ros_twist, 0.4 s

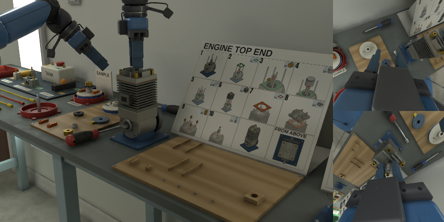R 618 114 219, 0 0 -100, 55 84 0, 23. L 650 295 189, 54 -40 -74, -59 -80 0, 45. Base. Camera -102 -605 415, 72 61 -31, 65 -76 0

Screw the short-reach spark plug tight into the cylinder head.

right_twist: {linear: {x: 0.001, y: 0.000, z: 0.001}, angular: {x: 0.00, y: 0.00, z: 0.04}}
right_gripper: {position: 0.000}
left_twist: {linear: {x: 0.000, y: 0.000, z: 0.000}, angular: {x: 0.00, y: 0.00, z: 0.00}}
left_gripper: {position: 0.045}
cmd_vel: {linear: {x: 0.000, y: 0.000}, angular: {z: 0.000}}
